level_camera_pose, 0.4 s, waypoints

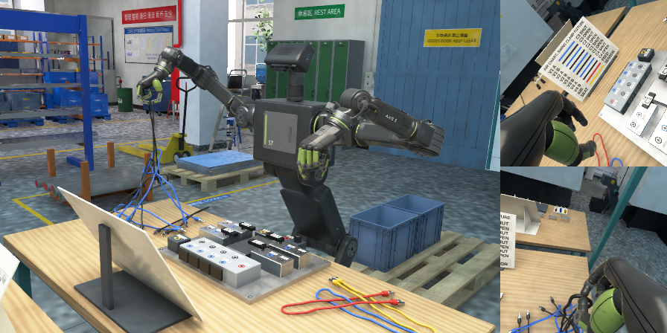R -363 172 1689, 14 94 -31, -92 1 -39, 0, tips 18 36 106, 19 52 108, 6 45 63, -10 43 56, -22 41 51. L 175 292 1183, 0 100 -1, 94 1 33, 14, tips 15 -26 124, 15 -67 125, 6 -44 74, -10 -40 66, -21 -39 59. Base. Camera 612, 1 23 97, 100 -3 0
R409543672514594469408501461000t500500500i500500500m500500500r500500500l500500500 L544573546500600499594501533014t500500500i500500500m500500500r500500500l500500500 B500500500

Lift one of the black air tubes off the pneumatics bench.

R398548662514594469408500461000t500506497i502493496m500500501 L544573546500600500594500533014l500500499
